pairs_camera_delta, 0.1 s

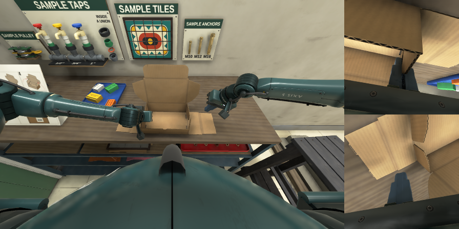R 172 -27 557, -32 31 90, -93 -27 -23, 0. L -143 7 601, 2 0 100, -100 -2 2, 3. Base. Head 0 50. Camera 1314, 0 -64 -77

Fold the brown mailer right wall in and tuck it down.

R: position x=+44 y=+3 z=+23 rotation rx=-3.7 ry=-3.5 rz=+8.9 grip=+1 | L: position x=+0 y=+0 z=+0 grip=+1 | base forward=+0 left=+0 turn_left=+0.0
